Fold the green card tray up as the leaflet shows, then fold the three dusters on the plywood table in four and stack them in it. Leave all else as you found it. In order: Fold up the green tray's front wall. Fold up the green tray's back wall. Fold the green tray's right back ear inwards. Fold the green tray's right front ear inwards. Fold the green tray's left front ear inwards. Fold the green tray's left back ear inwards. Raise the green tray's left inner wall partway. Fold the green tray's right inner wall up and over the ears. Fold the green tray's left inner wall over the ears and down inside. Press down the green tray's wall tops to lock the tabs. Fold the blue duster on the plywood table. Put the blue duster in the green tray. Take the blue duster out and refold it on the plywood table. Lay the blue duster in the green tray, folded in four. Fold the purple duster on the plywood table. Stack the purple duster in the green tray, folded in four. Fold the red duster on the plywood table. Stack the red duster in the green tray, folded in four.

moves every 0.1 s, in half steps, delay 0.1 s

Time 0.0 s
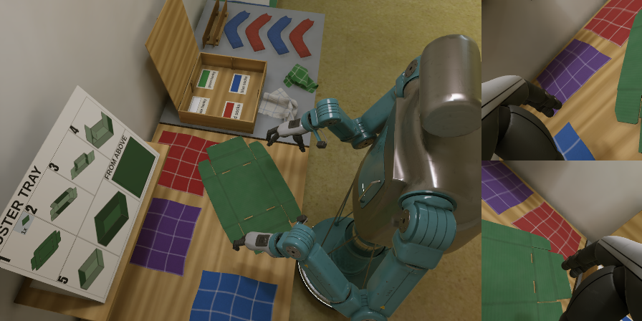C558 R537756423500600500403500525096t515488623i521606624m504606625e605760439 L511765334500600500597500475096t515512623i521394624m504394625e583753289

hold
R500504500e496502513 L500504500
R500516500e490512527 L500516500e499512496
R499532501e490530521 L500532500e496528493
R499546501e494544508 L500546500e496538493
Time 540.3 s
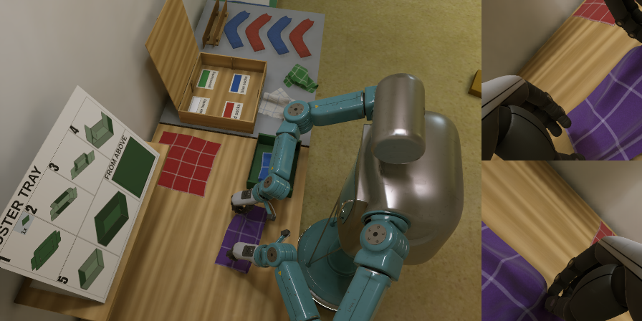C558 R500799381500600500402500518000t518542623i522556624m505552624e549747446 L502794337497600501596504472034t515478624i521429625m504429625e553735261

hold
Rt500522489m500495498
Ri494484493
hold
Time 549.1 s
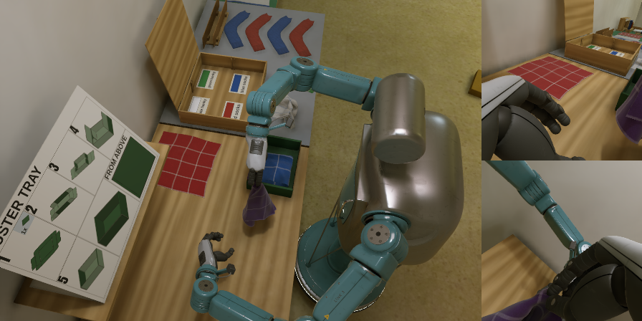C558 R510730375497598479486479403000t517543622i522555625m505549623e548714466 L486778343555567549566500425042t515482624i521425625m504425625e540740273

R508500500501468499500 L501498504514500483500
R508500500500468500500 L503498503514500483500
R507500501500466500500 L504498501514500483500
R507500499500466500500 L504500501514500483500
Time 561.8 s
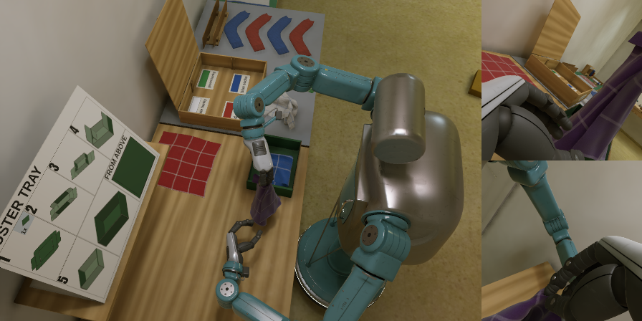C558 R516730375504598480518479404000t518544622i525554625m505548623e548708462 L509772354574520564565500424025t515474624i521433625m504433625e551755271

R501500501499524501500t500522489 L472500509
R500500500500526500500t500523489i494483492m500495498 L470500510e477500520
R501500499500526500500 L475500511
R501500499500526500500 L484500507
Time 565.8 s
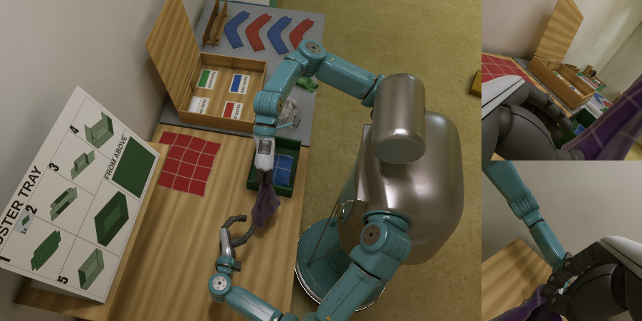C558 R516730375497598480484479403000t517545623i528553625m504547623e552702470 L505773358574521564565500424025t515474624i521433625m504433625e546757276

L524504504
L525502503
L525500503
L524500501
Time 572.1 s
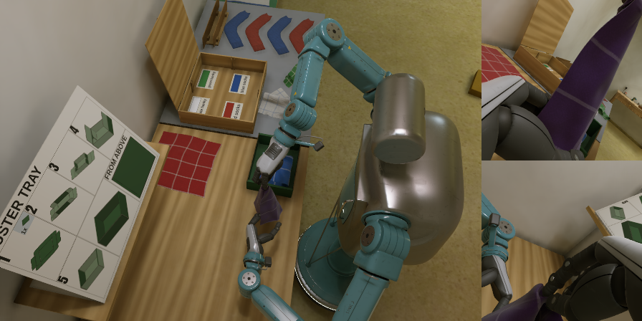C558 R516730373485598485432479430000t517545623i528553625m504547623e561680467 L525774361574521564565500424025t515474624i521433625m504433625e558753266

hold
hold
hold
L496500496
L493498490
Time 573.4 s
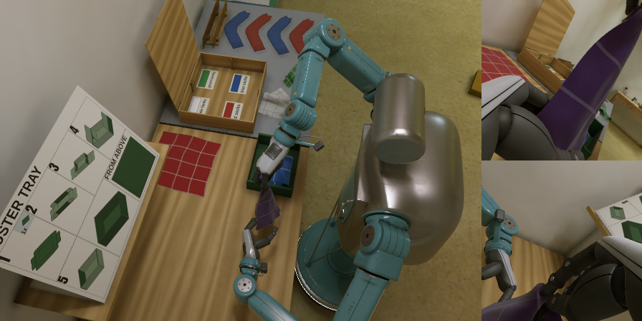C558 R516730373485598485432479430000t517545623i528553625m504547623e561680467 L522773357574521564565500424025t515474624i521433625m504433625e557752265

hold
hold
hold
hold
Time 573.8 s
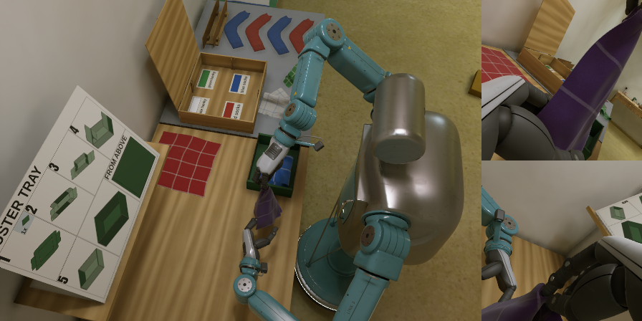C558 R516730373485598485432479430000t517545623i528553625m504547623e561680467 L522773357574521564565500424025t515474624i521433625m504433625e557752265

R501500504500496500500 L493500499
R501500507500492500500 L486500494
R501500510500490500500 L484500493
R501500507500492500500 L484500493
R501500504 L490500496
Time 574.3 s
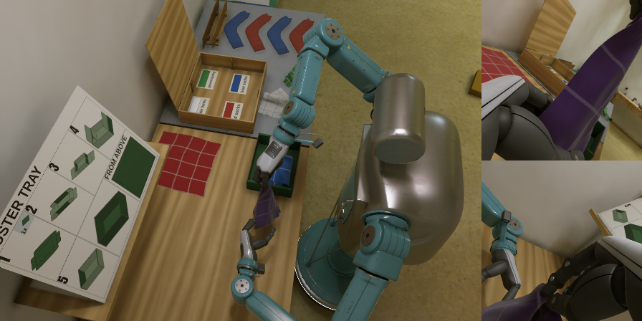C558 R516730375486598484435479427000t517545623i528553625m504547623e561681469 L520773356574520564565500424025t515474624i521433625m504433625e557752266

hold
hold
hold
hold
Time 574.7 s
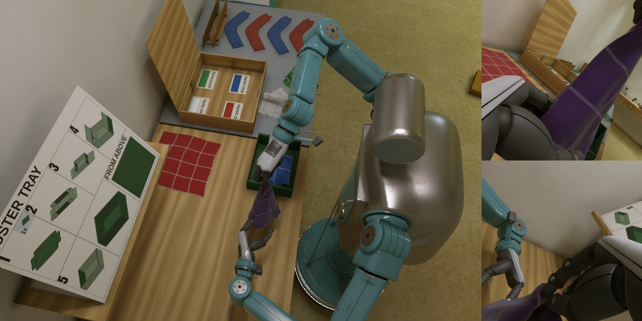C558 R516730375486598484436479426000t517545623i528553625m504547623e561682470 L519773356574521564565500424025t515474624i521433625m504433625e556753266

hold
hold
hold
hold
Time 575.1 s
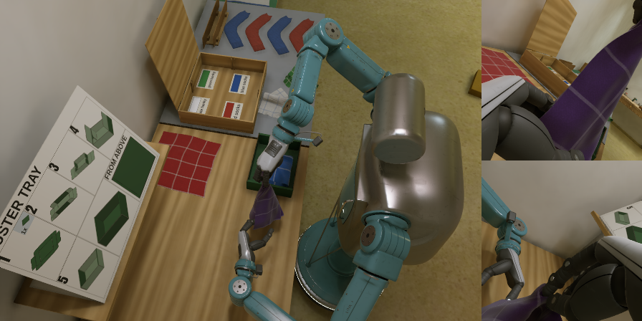C558 R516730375486598484436479426000t517545623i528553625m504547623e561682470 L519773356574521564565500424025t515474624i521433625m504433625e556753266

hold
hold
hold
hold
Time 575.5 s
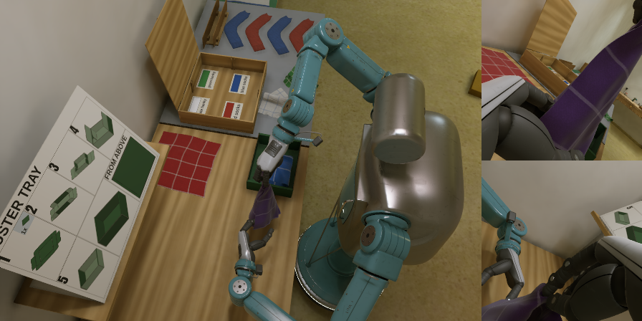C558 R516730375486598484436479426000t517545623i528553625m504547623e561682470 L519773356574521564565500424025t515474624i521433625m504433625e556753266

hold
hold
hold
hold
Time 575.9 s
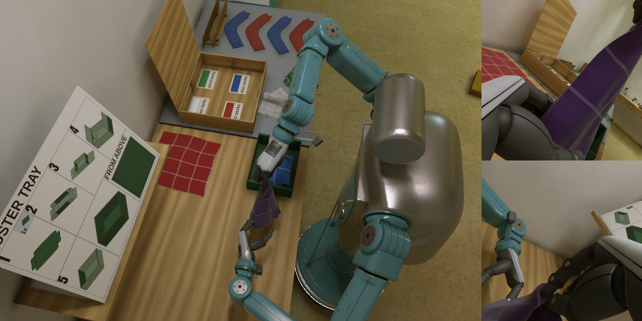C558 R516730375486598484436479426000t517545623i528553625m504547623e561682470 L519773356574521564565500424025t515474624i521433625m504433625e556753266

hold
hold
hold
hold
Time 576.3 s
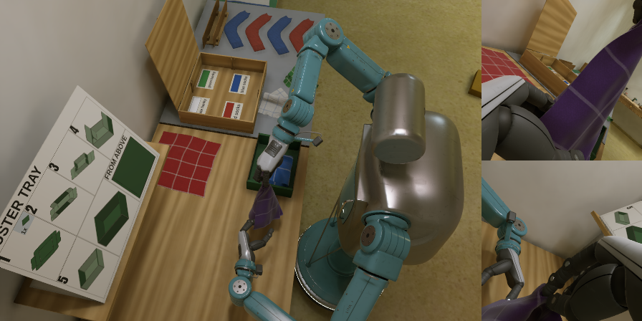C558 R516730375486598484436479426000t517545623i528553625m504547623e561682470 L519773356574521564565500424025t515474624i521433625m504433625e556753266

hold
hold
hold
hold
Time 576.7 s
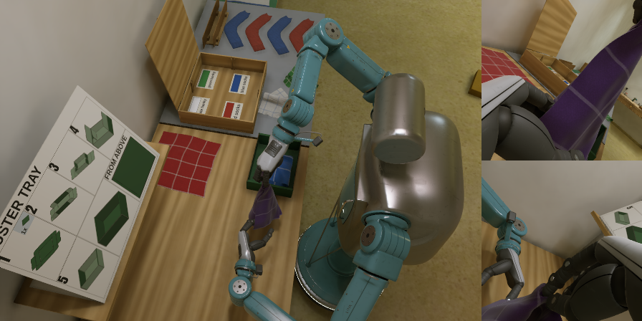C558 R516730375486598484436479426000t517545623i528553625m504547623e561682470 L519773356574521564565500424025t515474624i521433625m504433625e556753266

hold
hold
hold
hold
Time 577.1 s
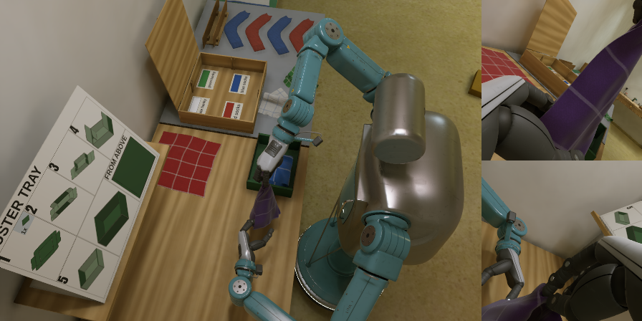C558 R516730375486598484436479426000t517545623i528553625m504547623e561682470 L519773356574521564565500424025t515474624i521433625m504433625e556753266

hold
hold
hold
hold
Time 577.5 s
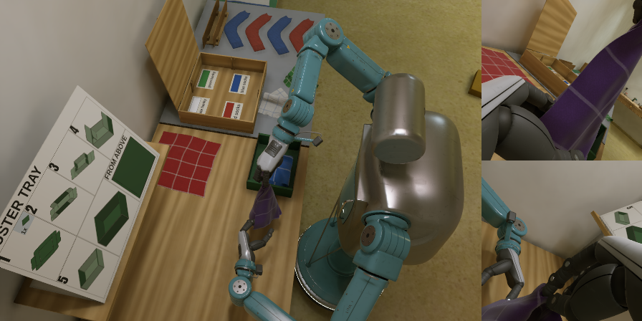C558 R516730375486598484436479426000t517545623i528553625m504547623e561682470 L519773356574521564565500424025t515474624i521433625m504433625e556753266

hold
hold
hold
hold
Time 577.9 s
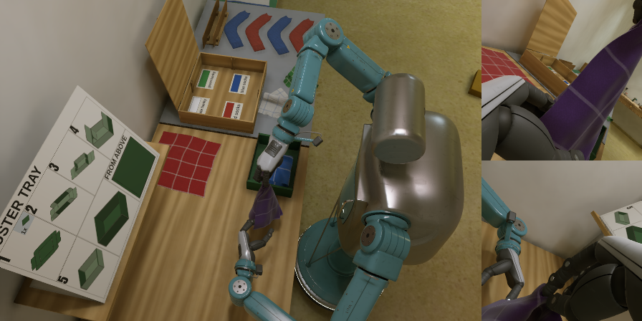C558 R516730375486598484436479426000t517545623i528553625m504547623e561682470 L519773356574521564565500424025t515474624i521433625m504433625e556753266

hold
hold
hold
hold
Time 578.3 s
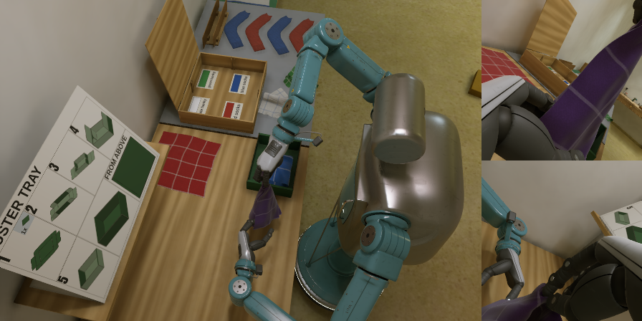C558 R516730375486598484436479426000t517545623i528553625m504547623e561682470 L519773356574521564565500424025t515474624i521433625m504433625e556753266

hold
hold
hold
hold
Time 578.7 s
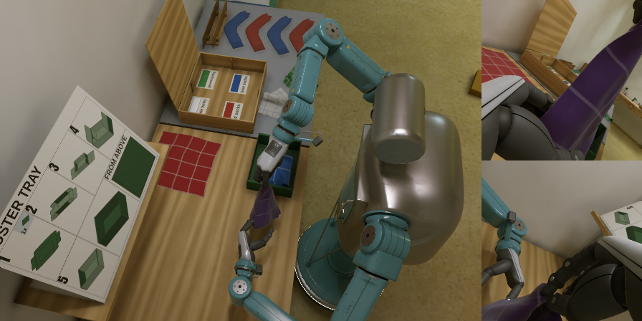C558 R516730375486598484436479426000t517545623i528553625m504547623e561682470 L519773356574521564565500424025t515474624i521433625m504433625e556753266

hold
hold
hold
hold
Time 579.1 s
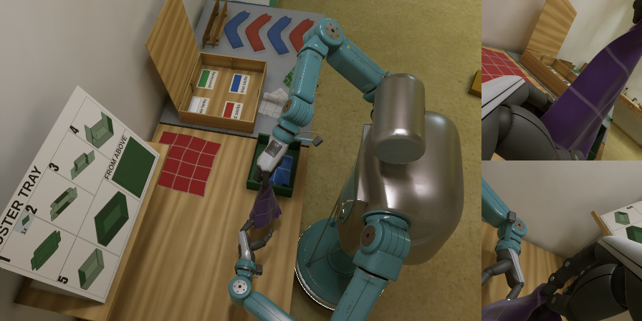C558 R516730375486598484436479426000t517545623i528553625m504547623e561682470 L519773356574521564565500424025t515474624i521433625m504433625e556753266

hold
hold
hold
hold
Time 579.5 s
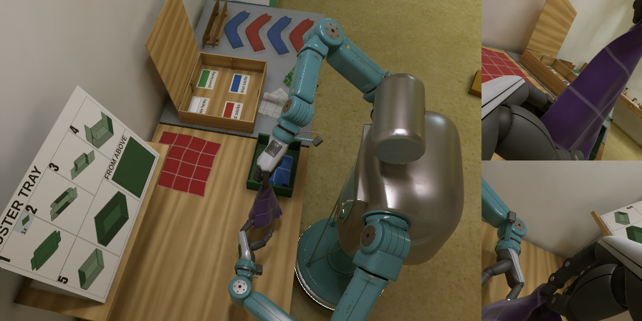C558 R516730375486598484436479426000t517545623i528553625m504547623e561682470 L519773356574521564565500424025t515474624i521433625m504433625e556753266

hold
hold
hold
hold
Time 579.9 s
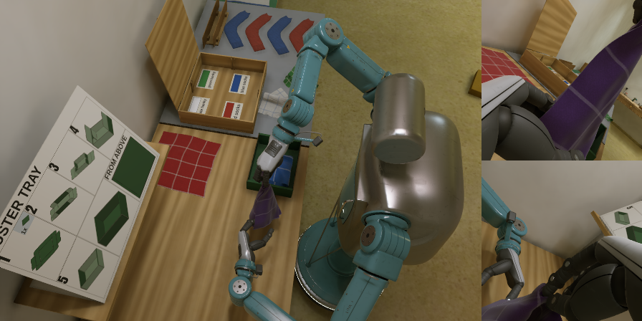C558 R516730375486598484436479426000t517545623i528553625m504547623e561682470 L519773356574521564565500424025t515474624i521433625m504433625e556753266

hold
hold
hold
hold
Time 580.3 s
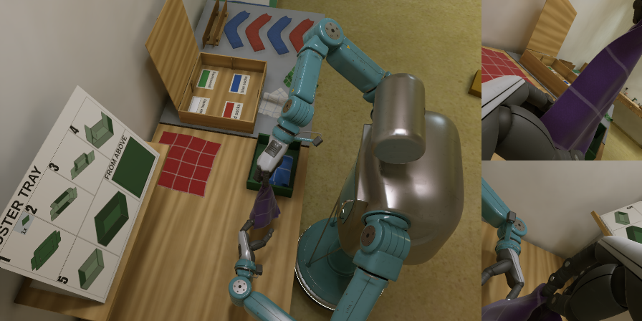C558 R516730375486598484436479426000t517545623i528553625m504547623e561682470 L519773356574521564565500424025t515474624i521433625m504433625e556753266

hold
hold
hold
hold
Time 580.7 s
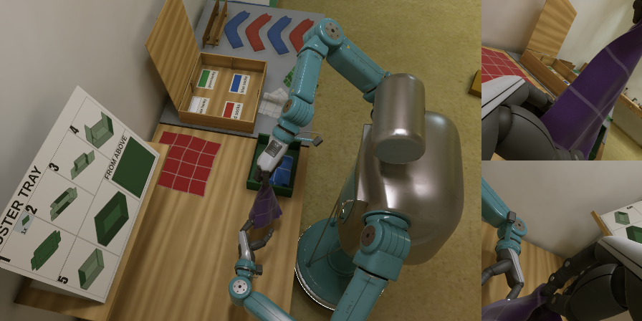C558 R516730375486598484436479426000t517545623i528553625m504547623e561682470 L519773356574521564565500424025t515474624i521433625m504433625e556753266

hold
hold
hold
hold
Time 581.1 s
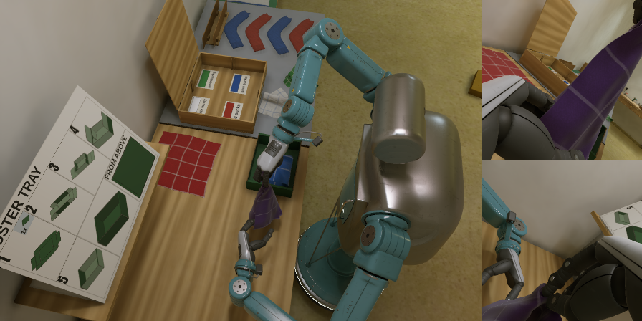C558 R516730375486598484436479426000t517545623i528553625m504547623e561682470 L519773356574521564565500424025t515474624i521433625m504433625e556753266

L496500501t500496500i500502500m500503500
L493500501t500495500i500504500m500505500
L490500501t500495500
L490500501t500496500i500504500m500505500
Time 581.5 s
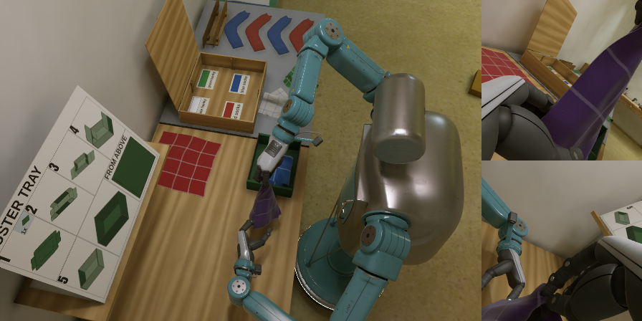C558 R516730375486598484436479426000t517545623i528553625m504547623e561682470 L518773356574521564565500424019t515470624i521435625m504437625e556753267

L489500503t500496500i500504500m500505500
L489500503t500496500i500504500m500505500
L492500503t500496500i500504500m500505500
L496500504t500496500i500504500m500505500
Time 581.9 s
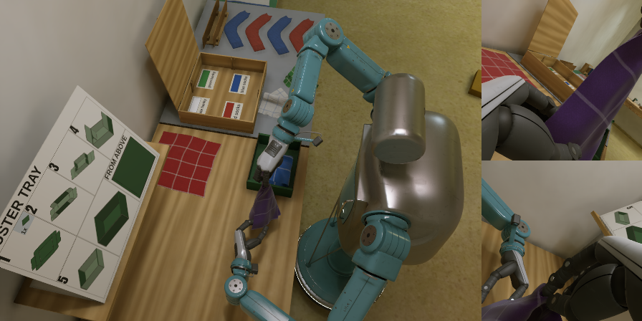C558 R516730375486598484436479426000t517545623i528553625m504547623e561682470 L516773356574521564565500424009t516465624i521440625m504442625e554754268

L497500506t500496500i500505500m500505500
Lt499495500i500505500m500505500
L499500501t499495500i500505500m500505500
Lt500495500i500505500m500505500
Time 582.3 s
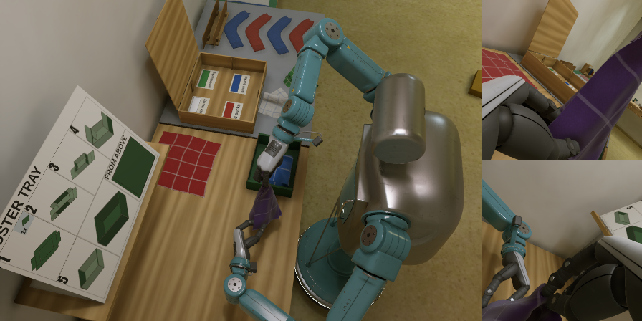C558 R516730375486598484436479426000t517545623i528553625m504547623e561682470 L515773357574520564565500424000t515461625i521445625m504448626e554755269

Lt500494500i500506500m500505500
Lt500493499i500507498m500504499
Lt500495499i500504499
Lt501484494i499511496m501506497
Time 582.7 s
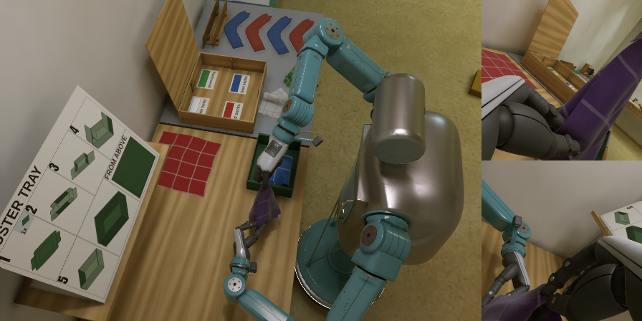C558 R516730375486598484436479426000t517545623i528553625m504547623e561682470 L515773357574521564565500424000t515461626i521448626m504451627e553755269

Lt502473489i498516493m501509495
Lt503466484i497521489m501512493
Li497521490
Lt504468485m501510494
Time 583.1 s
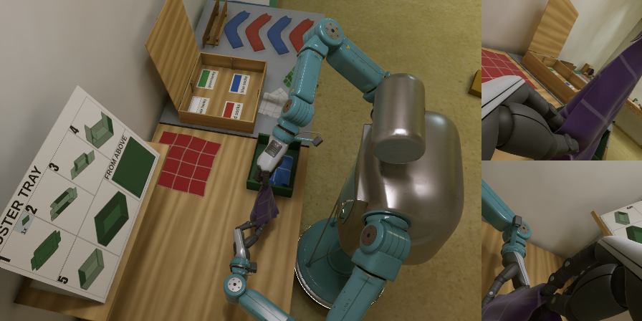C558 R516730375486598484436479426000t517545623i528553625m504547623e561682470 L515773357574521564565500424000t515459625i520448626m504453625e553755269

hold
hold
Li496521490
Lm501507496
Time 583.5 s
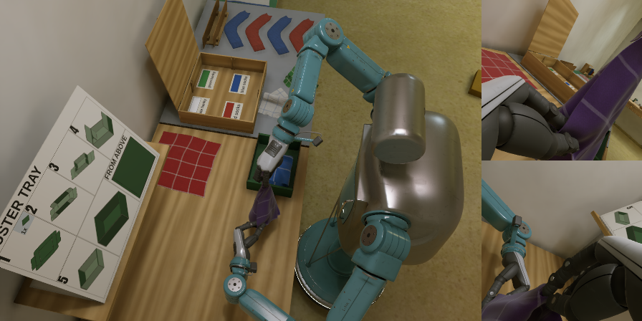C558 R516730375486598484436479426000t517545623i528553625m504547623e561682470 L515773357574521564565500424000t516458625i523448626m504456624e553755269

hold
hold
hold
hold
